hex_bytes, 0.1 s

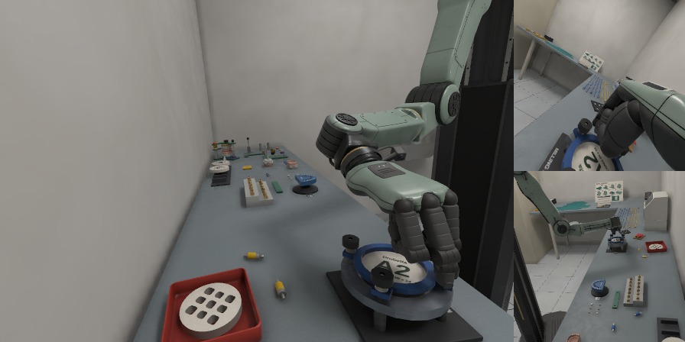R 211 220 261, 14 90 -41, 7 -42 -91, 0, tips 28 53 97, 23 58 149, 7 52 90, -13 48 80. Camera 317, -2 25 97, 100 8 0

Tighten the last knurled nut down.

8108307A9800800800FFF800800800800800800800800800800800800
